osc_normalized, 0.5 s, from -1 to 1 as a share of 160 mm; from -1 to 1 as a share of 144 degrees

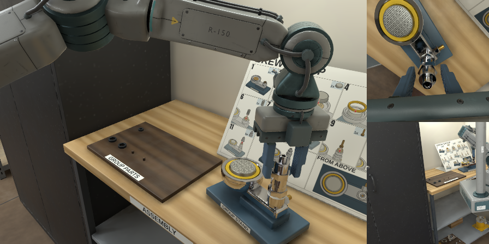R 715 -53 141, -1 0 -100, 97 -23 0, 44. Camera 412 -429 468, 26 85 -45, 96 -29 0

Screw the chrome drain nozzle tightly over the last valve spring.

[-0.028, 0.001, 0.291, -0.001, -0.003, 0.000, 0.21]
